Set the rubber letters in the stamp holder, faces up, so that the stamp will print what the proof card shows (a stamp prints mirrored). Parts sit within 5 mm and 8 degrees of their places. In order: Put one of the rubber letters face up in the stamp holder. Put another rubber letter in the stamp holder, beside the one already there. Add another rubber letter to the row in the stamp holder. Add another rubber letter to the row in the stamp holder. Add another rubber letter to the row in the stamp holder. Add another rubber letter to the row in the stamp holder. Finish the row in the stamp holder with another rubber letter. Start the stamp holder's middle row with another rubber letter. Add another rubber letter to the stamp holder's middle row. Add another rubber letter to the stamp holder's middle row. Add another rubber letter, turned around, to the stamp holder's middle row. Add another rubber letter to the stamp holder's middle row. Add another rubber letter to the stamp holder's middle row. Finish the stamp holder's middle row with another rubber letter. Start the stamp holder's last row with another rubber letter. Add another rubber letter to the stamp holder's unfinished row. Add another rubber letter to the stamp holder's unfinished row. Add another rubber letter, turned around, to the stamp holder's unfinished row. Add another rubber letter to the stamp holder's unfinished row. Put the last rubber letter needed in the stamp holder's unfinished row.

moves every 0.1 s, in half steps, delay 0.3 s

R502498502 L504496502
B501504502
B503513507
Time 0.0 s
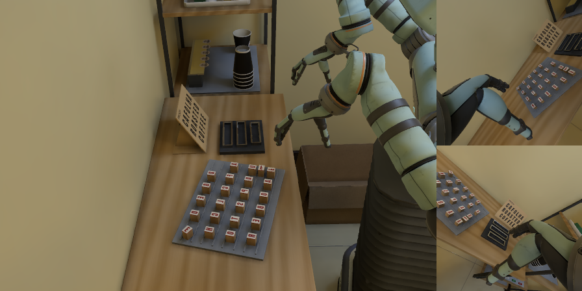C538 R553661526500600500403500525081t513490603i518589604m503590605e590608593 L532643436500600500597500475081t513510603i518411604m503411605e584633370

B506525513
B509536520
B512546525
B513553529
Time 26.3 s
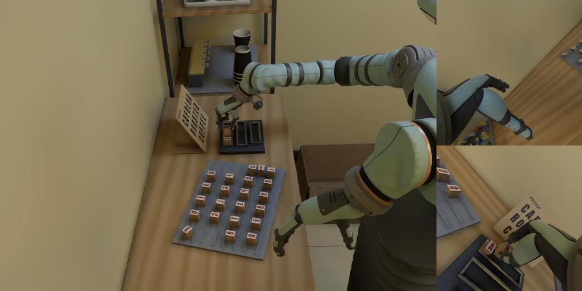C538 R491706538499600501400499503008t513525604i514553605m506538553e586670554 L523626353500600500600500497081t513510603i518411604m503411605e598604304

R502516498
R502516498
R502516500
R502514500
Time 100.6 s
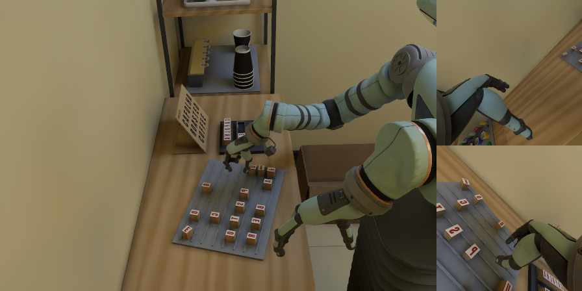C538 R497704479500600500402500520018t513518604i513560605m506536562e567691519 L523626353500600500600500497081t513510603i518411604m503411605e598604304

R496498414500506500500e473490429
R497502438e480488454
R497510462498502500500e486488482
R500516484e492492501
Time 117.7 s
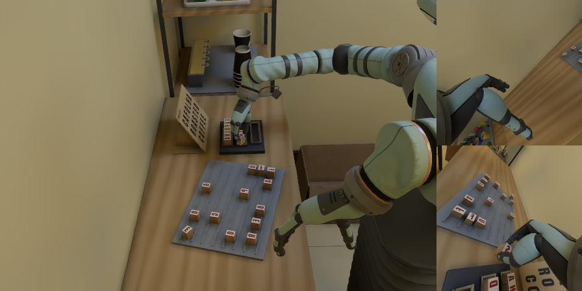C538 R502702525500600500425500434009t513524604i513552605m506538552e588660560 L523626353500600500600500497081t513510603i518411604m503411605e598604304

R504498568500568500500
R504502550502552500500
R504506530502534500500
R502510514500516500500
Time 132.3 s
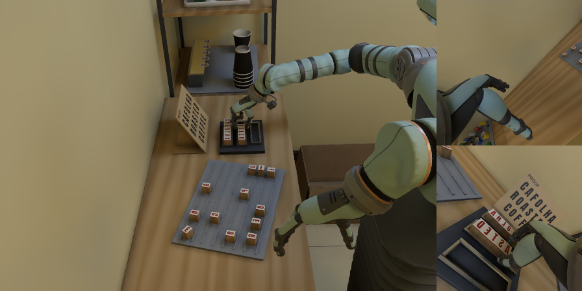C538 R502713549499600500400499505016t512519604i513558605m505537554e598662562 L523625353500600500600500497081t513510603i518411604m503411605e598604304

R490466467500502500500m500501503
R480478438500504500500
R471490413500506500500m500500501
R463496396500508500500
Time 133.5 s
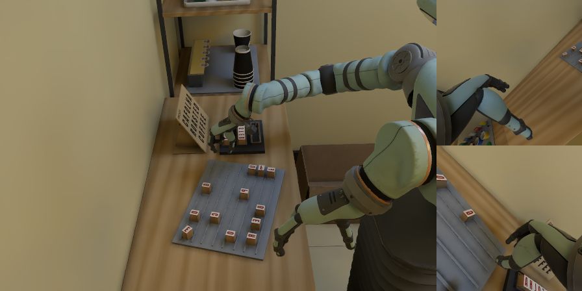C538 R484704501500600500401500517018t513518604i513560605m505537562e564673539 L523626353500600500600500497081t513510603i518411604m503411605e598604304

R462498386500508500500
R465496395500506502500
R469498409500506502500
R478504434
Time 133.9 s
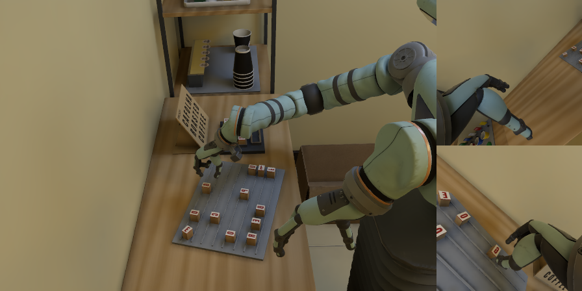C538 R475704474501600500403501522018t513518604i513560605m505537562e550674517 L523626353500600500600500497081t513510603i518411604m503411605e598604304

R487510459498502502500
R494516483498502502500
R500518498
R502514502
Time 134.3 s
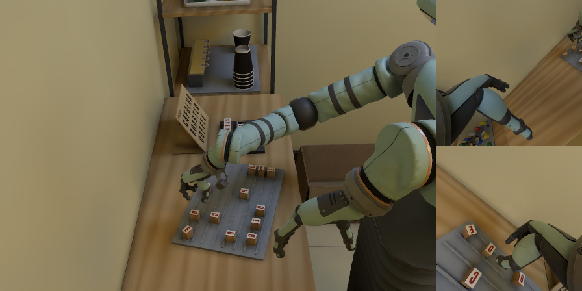C538 R468705455500600500404500526018t513518604i513560605m505537562e544672501 L523626353500600500600500497081t513510603i518411604m503411605e598604304

R502506502
hold
R502498504
hold
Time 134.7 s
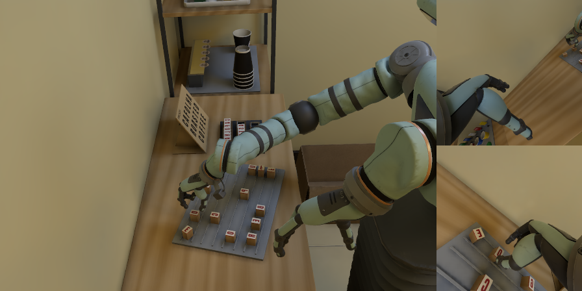C538 R467708454500600500404500527018t513518604i513560605m505537562e544673500 L523626353500600500600500497081t513510603i518411604m503411605e598604304

hold
hold
hold
hold
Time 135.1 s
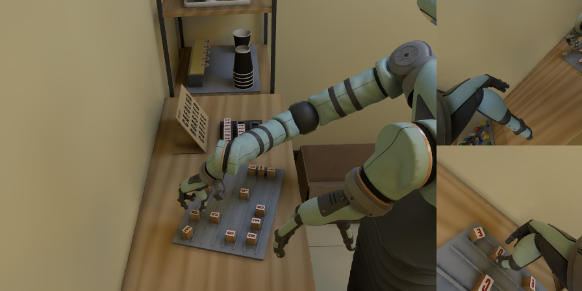C538 R467709455500600500404500527018t513518604i513560605m505537562e544673500 L523626353500600500600500497081t513510603i518411604m503411605e598604304

R502498504
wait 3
R502504502
R502510500
R502516500
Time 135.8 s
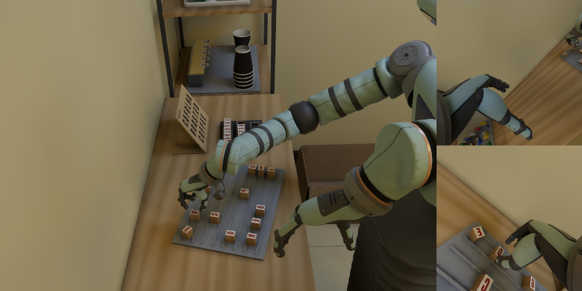C538 R467709455500600500404500527018t513518604i513560605m505537562e544673501 L523626353500600500600500497081t513510603i518411604m503411605e598604304

R502520502
R502516502
R502510502e496496500
hold
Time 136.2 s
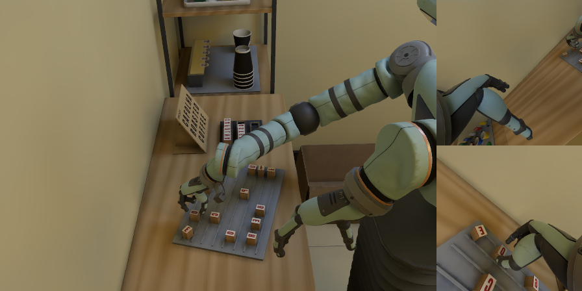C538 R467712455500600500404500527018t513518604i513560605m505537562e545674500 L523626353500600500600500497081t513510603i518411604m503411605e598604304

hold
hold
R502498502t500504500i500495500
hold
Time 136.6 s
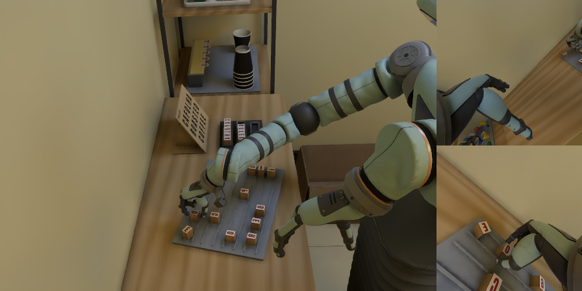C538 R467715455500600500404500527018t513518604i513560605m505537562e545674501 L523626353500600500600500497081t513510603i518411604m503411605e598605304

R502498502i500495500
R502498502t500503501i500495500
Rt500503500i500495500
Rt500504500i499500500
R502492502t500510498i501490497m500500499
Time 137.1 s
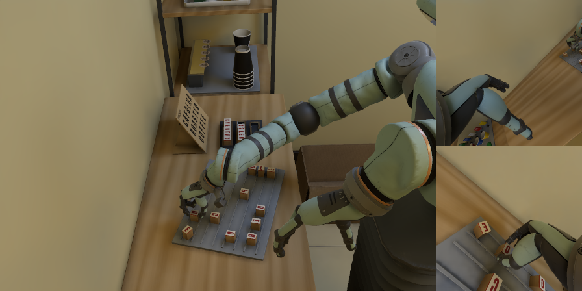C538 R467715455500600500404500527012t513521604i513555605m505537562e545674501 L523626353500600500600500497081t513510603i518411604m503411605e598605304

R502484502t501520493i503479491m500500497
R502468502t503527488i506471486
R502454504m500500497
R505448507t503528488i506472486m500500497
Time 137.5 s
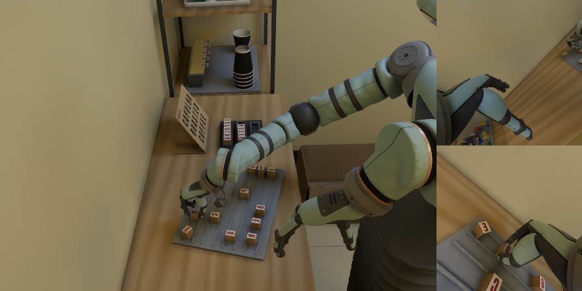C538 R467714455500600500404500527009t513524604i513553605m505537561e545673501 L523626353500600500600500497081t513510603i518411604m503411605e598605304

R508450515
R514466537500498498500m500500497
R522482562500496498500
R530492585500494500500
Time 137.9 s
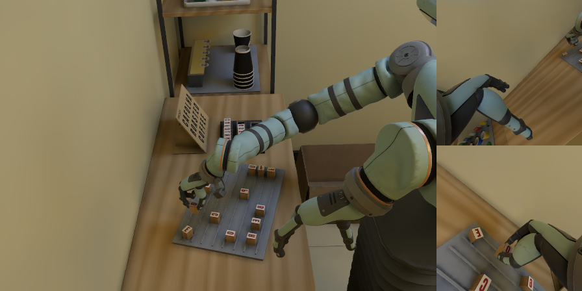C538 R468704456499600500404499527008t513524604i513552605m506537557e544672503 L523626353500600500600500497081t513510603i518411604m503411605e598605304

R537496604500492500500m500500498e542508596
R540498614500492500500e551500603
R542498616500492500500
R542498618500492498500m500501499
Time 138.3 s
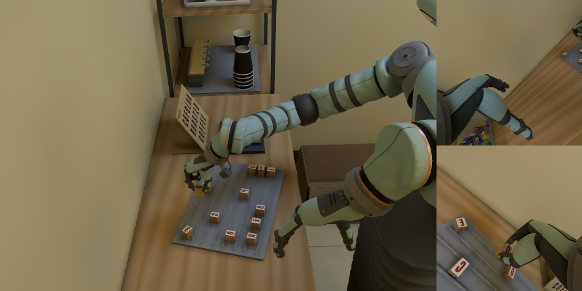C538 R473702471500600500403500523008t513524604i513552605m506537555e551674519 L523626353500600500600500497081t513510603i518411604m503411605e598605304

R540498618500492498500
R540498616500492500500
R542498616500492500500
R542498616500492500500
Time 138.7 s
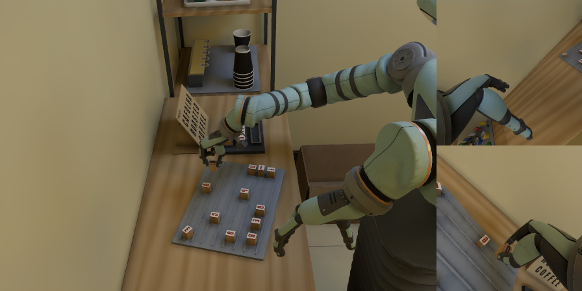C538 R482702496500600500401500517008t513524604i513552605m506537553e565672540 L523626353500600500600500497081t513510603i518411604m503411605e598605304

R540498616502492500500
R540496614502492500500
R540498612500492500500
R539498604500492500500
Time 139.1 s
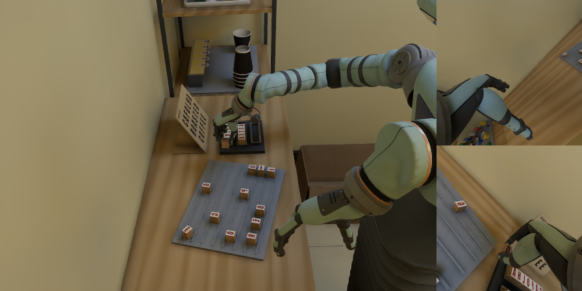C538 R491702522500600500401500510008t513524604i513552605m506538553e583665555 L523626353500600500600500497081t513510603i518411604m503411605e598604304

R533498593500494500500
R524500568502496500500
R515504542502496500500
R509510521
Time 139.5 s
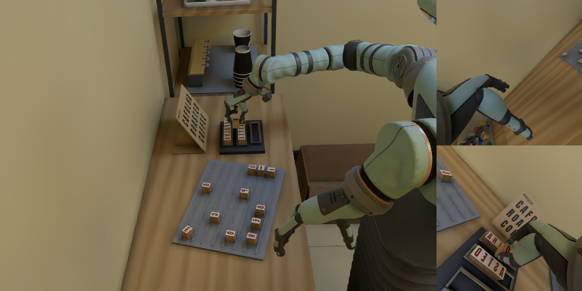C538 R500702546500600499400500504008t513524604i513552605m506538553e597657563 L523625353500600500600500497081t513510603i518411604m503411605e598604304

R505512505
R502508500
R502504498
hold
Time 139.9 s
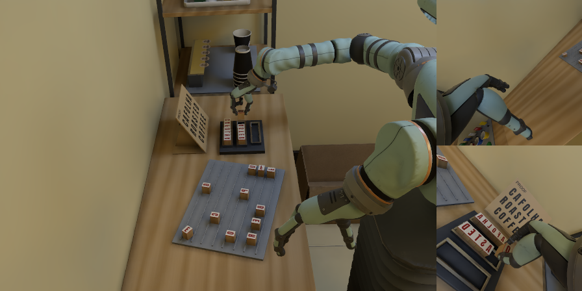C538 R503704555500600500400500502008t513524604i513552605m506538553e599657564 L523626353500600500600500497081t513510603i518411604m503411605e598604304

hold
R502498500
hold
hold
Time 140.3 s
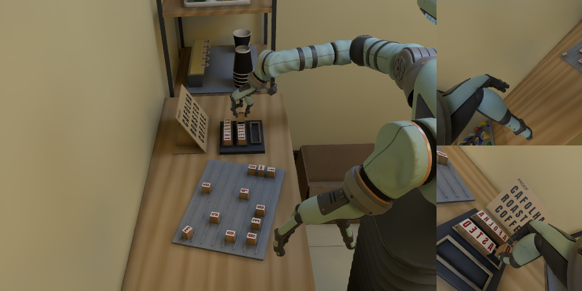C538 R503705554500600500400500502008t513524604i513552605m506538553e599657563 L523625353500600500600500497081t513510603i518411604m503411605e598604304

hold
R502496498
hold
R502496498
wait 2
R502496498500500504500
R504498498501500508500
R504500500499500508500
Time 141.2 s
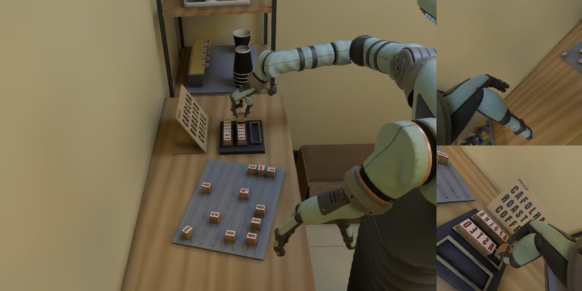C538 R503705554500600500400500502008t513524604i513552605m506538553e599657563 L523626353500600500600500497081t513510603i518411604m503411605e598604304

R504502500499500506500
R504508498500502504500
R502514498e503520494
R502516496
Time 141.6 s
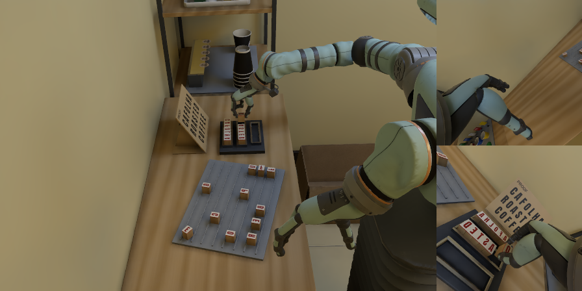C538 R503706554495600500400495502008t513524604i513552605m506538553e601659563 L523625353500600500600500497081t513510603i518411604m503411605e598604304

R501516494
R502518496
R502518498
R502516500
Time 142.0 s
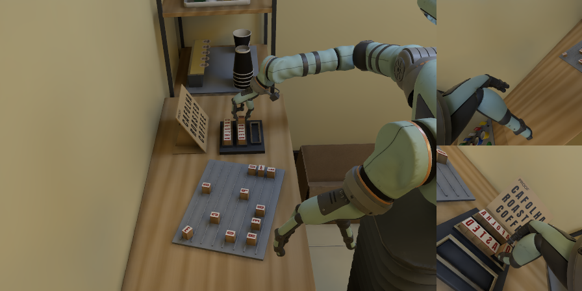C538 R503709553494600500400494503008t513524604i513552605m506538553e602662562 L523626353500600500600500497081t513510603i518411604m503411605e598604304

R502514500
R502510500
R502506500
hold
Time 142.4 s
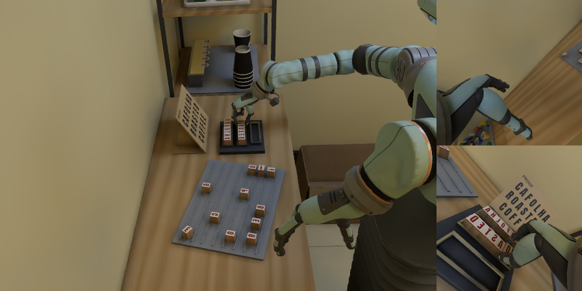C538 R503713553494600500400494503008t512524604i513552605m506538553e601665561 L523625353500600500600500497081t513510603i518411604m503411605e598604304

hold
R502502500t502514496i503485495
R502500500t501500500i500499500
R502498500t500499500i500501500
Rt500499500i500501500
Rt500499500i500501500
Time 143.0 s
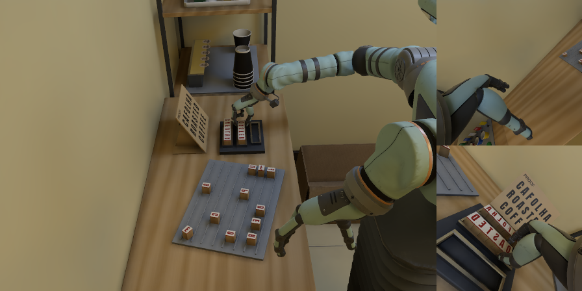C538 R503714553494600500400494503010t512523604i513554606m506538553e601665561 L523626353500600500600500497081t513510603i518411604m503411605e598604304

R504494500t500498500i500502500
R502490500499500494500t500495500i500506500m500499503
R500484498501498488500i500506499m500499506
R500470498501498490500t501497500i500504499m500499506
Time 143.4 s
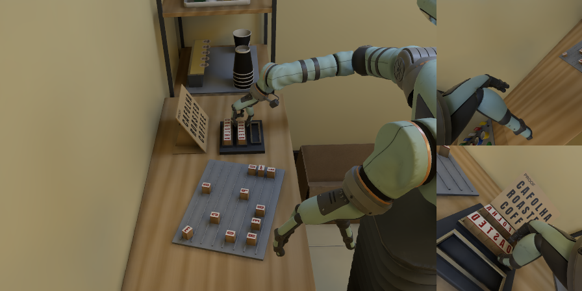C538 R503714553494600500400494503013t512522604i513556606m506538553e602664561 L523626353500600500600500497081t513510603i518411604m503411605e598604304

R502458496500500496500i500501500m500500505
R502458484500502500500m500500504
R504464467500502500500
R503478439500504500500
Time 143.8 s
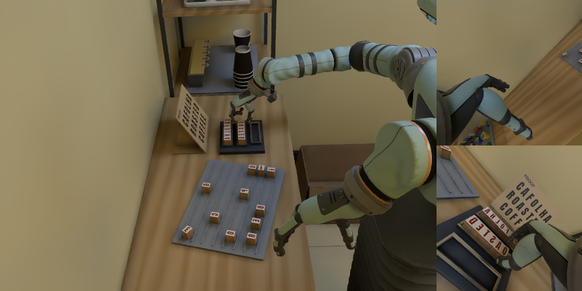C538 R503708553500600500400500502019t513518604i513561605m506537560e599660563 L523626353500600500600500497081t513510603i518411604m503411605e598604304

R502490413500506500500
R504496397498506500500
R505498387498506500500e463540476
R504498385500506500500e454546467
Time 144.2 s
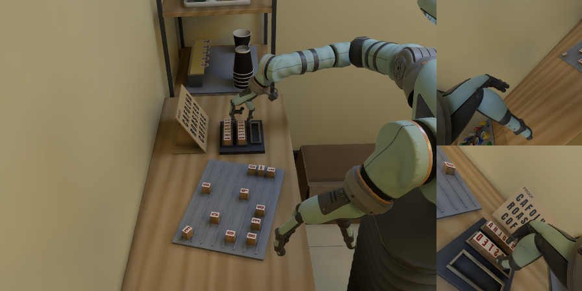C538 R503704540500600500400500505019t513518604i513561605m506537562e596659562 L523625353500600500600500497081t513510603i518411604m503411605e598604304

R504496385500506500500
R504496385498506500500
R504498383498506500500
R504498383498508498500
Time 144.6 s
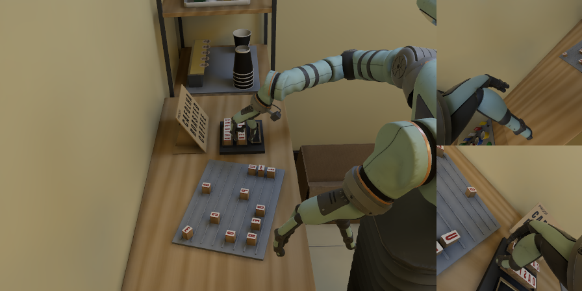C538 R503704515500600501401500510019t513518604i513561605m506537562e587668556 L523625353500600500600500497081t513510603i518411604m503411605e598604304

R504496385500508498500
R504496385500506500500
R505496387500506500500
R507498386498508500500
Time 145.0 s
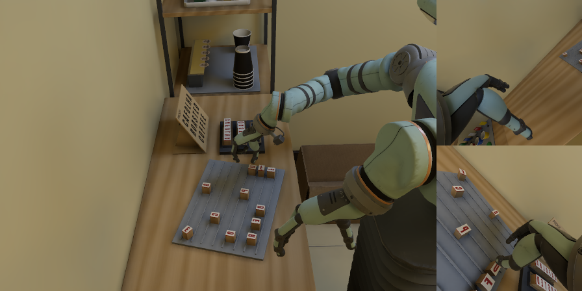C538 R503704485500600500401500517019t513518604i513561605m506537562e572677542 L523626353500600500600500497081t513510603i518411604m503411605e598604304

R507498386498508500500
R505496387500506500500
R505496387500506500500
R503498395500506500500
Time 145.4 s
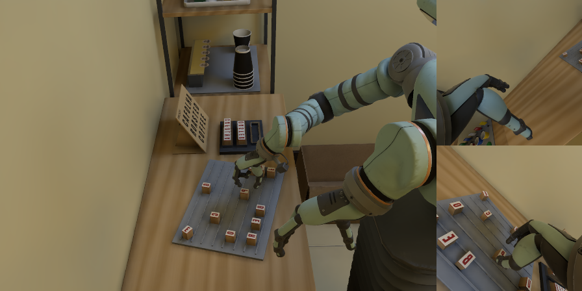C538 R504704459500600500402500522019t513518604i513561605m506537562e560684520 L523626353500600500600500497081t513510603i518411604m503411605e598604304

R505498409498506500500
R504502435e487492443
R503508461e483484476
R504516483e487488495
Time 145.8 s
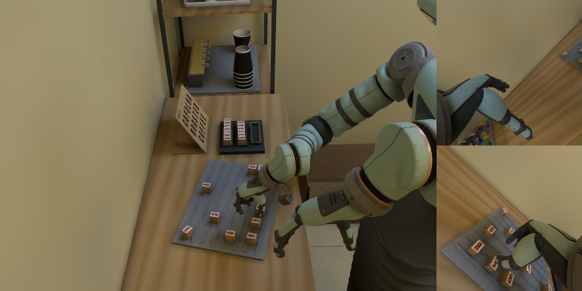C538 R504704439501600500404501526019t513518604i513561605m506537562e555687497 L523626353500600500600500497081t513510603i518411604m503411605e598604304

R502520498e495496505
R502514502500500500500e498498504
R502506502
hold
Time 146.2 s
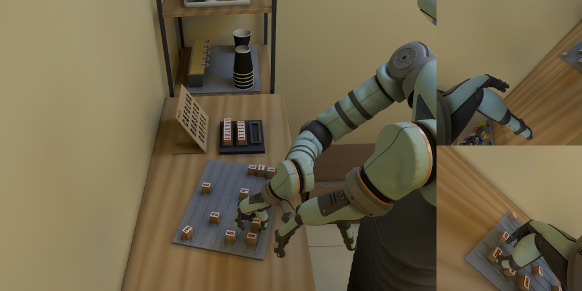C538 R504708433500600500404500527019t513518604i513561605m506537562e552685494 L523626353500600500600500497081t513510603i518411604m503411605e598604304

hold
hold
hold
hold
hold
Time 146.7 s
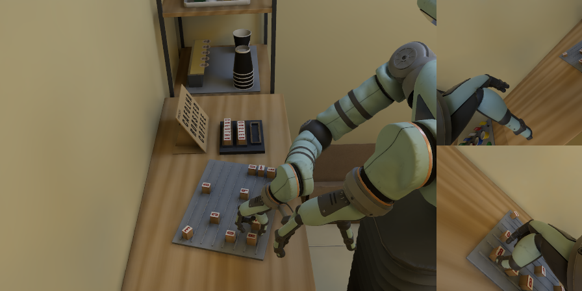C538 R504709433500600500404500527019t513518604i513561605m506537562e552685494 L523626353500600500600500497081t513510603i518411604m503411605e598604304

R502498504
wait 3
R502502502500502500500
R502510502
R502518502
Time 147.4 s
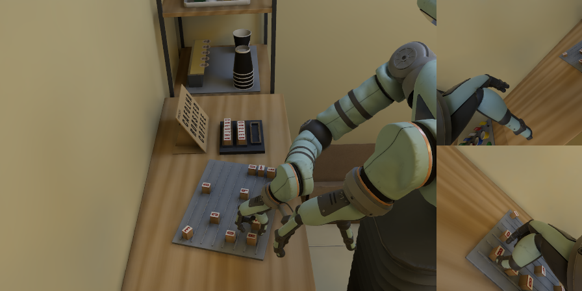C538 R504709433500600500404500527019t513518604i513561605m506537562e553685495 L523626353500600500600500497081t513510603i518411604m503411605e598604304

R502520502
R502516502
R502510502
hold
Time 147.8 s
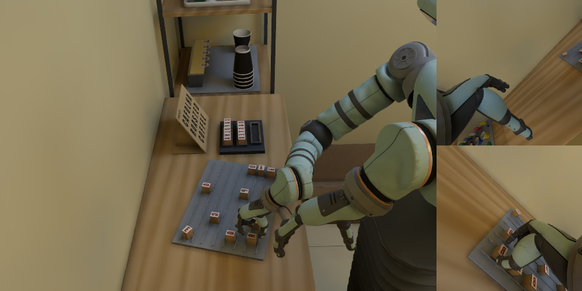C538 R504713433501600500404500528019t513518604i513561605m506537562e553685495 L523626353500600500600500497081t513510603i518411604m503411605e598604304

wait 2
R502498502t500504500i500495500
hold
R502498502i500495500
R502498502t500503500i500495500
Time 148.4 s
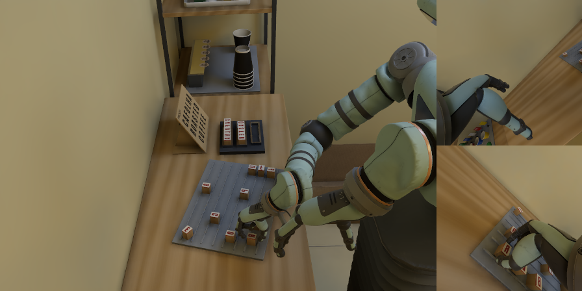C538 R504715433501600500404500528019t513518604i513561605m506537562e553686495 L523626353500600500600500497081t513510603i518411604m503411605e598604304

Rt500503500i500495500
Ri500495500
R502492502t500504499i501494498
R502484502t501515496i503484494m500500498
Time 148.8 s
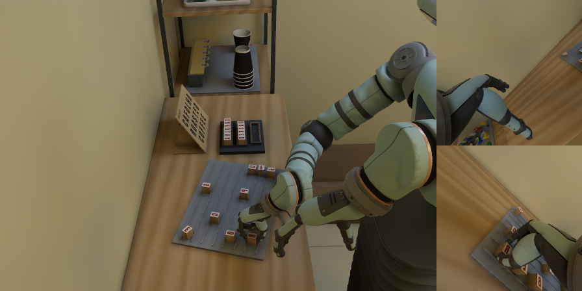C538 R504715433501600500404500528012t513522604i513555606m506537562e553686495 L523626353500600500600500497081t513510603i518411604m503411605e598604304

R502468502t502525490i504475488m500500497
R502454502t503528488i505474487
R503448506t503528488i504474487m500500497e493492493
R502452516t504527489
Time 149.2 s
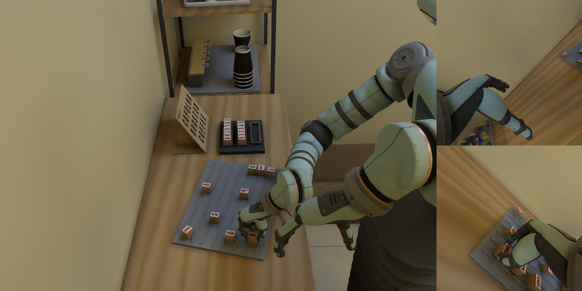C538 R504713433501600500404501527009t513523604i514552605m506537561e553685495 L523626353500600500600500497081t513510603i518411604m503411605e598604304

R500466536m500500497
R501482560500498502500
R500492587500494502500
R500496605500494500500m500500498e516490603
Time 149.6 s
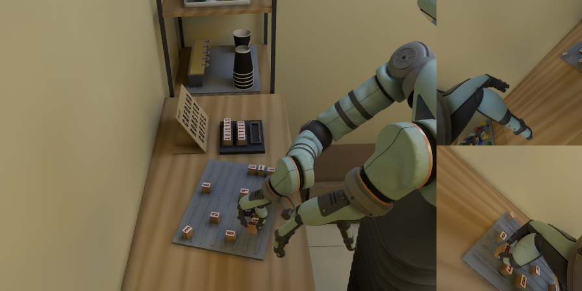C538 R504703436501600500404501527008t513524604i513552605m506537558e553685496 L523626353500600500600500497081t513510603i518411604m503411605e598604304

R499498613500494500500
R498498615500492500500
R500498615500492500500m500501498
R500498615500494500500
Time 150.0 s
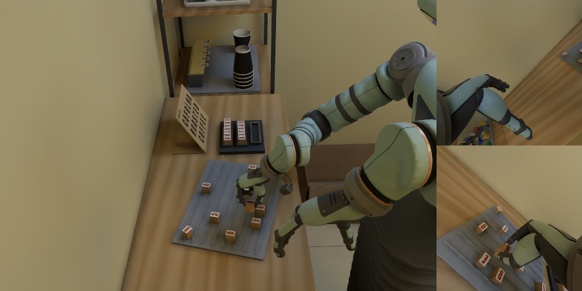C538 R504701455500600500403500524008t513524604i513552605m506537555e558684517 L523626353500600500600500497081t513510603i518411604m503411605e598604304

R500498617500494500500
R500496617502494500500
R500496615502494500500
R498498615500494500500
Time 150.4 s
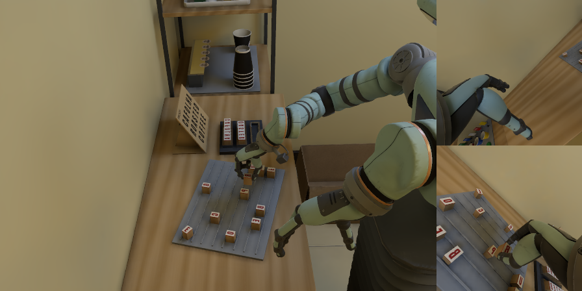C538 R504702481500600499402500518009t513524604i513552605m506538553e570678539 L523626353500600500600500497081t513510603i518411604m503411605e598604304

R498498615500494500500
R500498615502494500500
R500498615502494500500
R500498615500494500500
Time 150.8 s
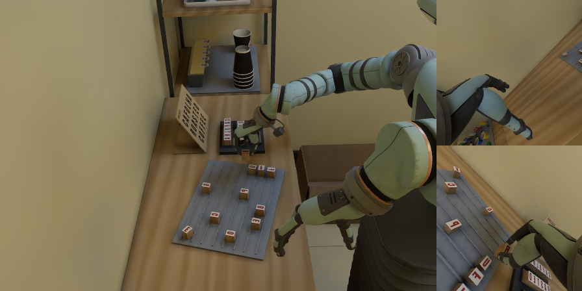C538 R503702507500600499401500513009t513524604i513552605m506538553e584669554 L523626353500600500600500497081t513510603i518411604m503411605e598604304

R500496615500494502500
R499496613502492502500e534476516
R500498605502494500500
R501500593502496500500
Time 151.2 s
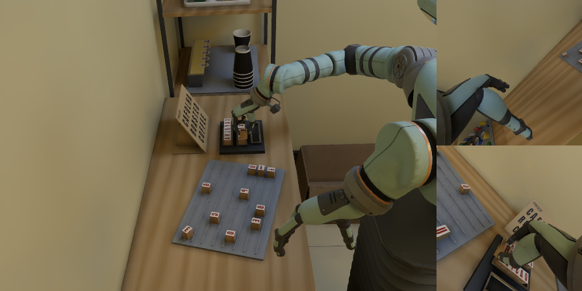C538 R503702533500600499400500508009t513524604i513552605m506538553e596659562 L523626353500600500600500497081t513510603i518411604m503411605e598604304

R500502566502496500500
R501504542
R500508520500498502500
R501512506
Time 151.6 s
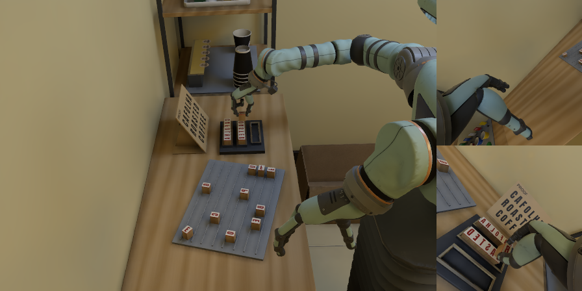C538 R503702555500600500400500504009t513524604i513552605m506538553e599656564 L523625353500600500600500497081t513510603i518411604m503411605e598604304

R502510500
hold
hold
R502498498
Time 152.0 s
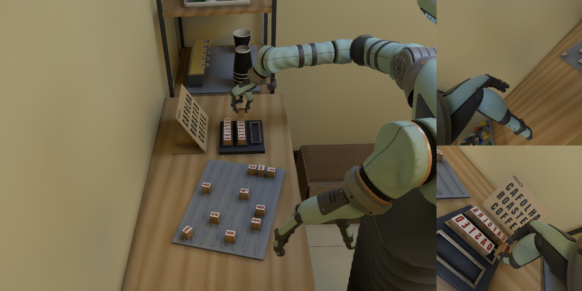C538 R503705559500600500400500502009t513524604i513552605m506538553e600658563 L523626353500600500600500497081t513510603i518411604m503411605e598604304

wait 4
R504496498
hold
R502496498
hold
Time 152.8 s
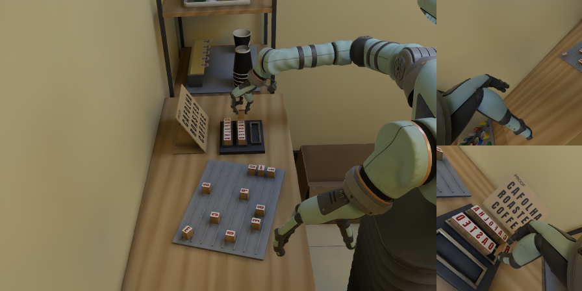C538 R503705559500600500400500502009t513524604i513552605m506538553e600658563 L523625353500600500600500497081t513510603i518411604m503411605e598604304

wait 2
R500498500
R498498500500502500500
R498500500
R500502500
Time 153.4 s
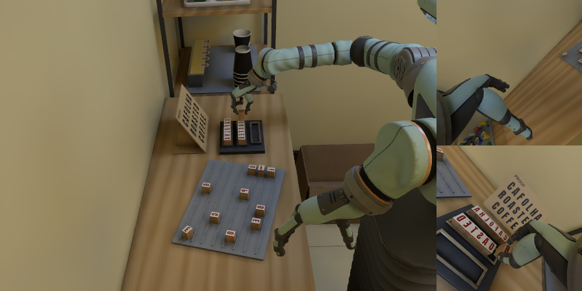C538 R503705558500600500400500502009t513524604i513552605m506538553e600658563 L523625353500600500600500497081t513510603i518411604m503411605e598604304

R500508500
R502516498
R502518498
R502516498
